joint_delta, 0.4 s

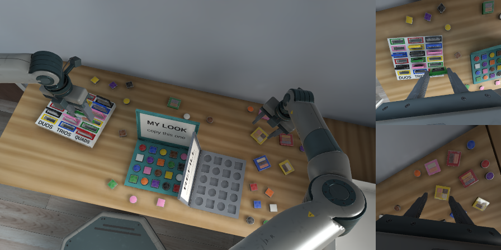R joints 88 56 -114 64 -75 64 42, 659 -568 73, 4 6 -100, -62 -78 -7, 70. L joints 86 31 -96 105 88 -81 66, 565 104 151, -5 -5 -100, -15 -99 6, 57. Torso joints 710. Camera 251 -254 978, 38 -2 -93, 14 -99 7

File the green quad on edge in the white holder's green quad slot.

R461456497413500500468500 L484497477512448506476494
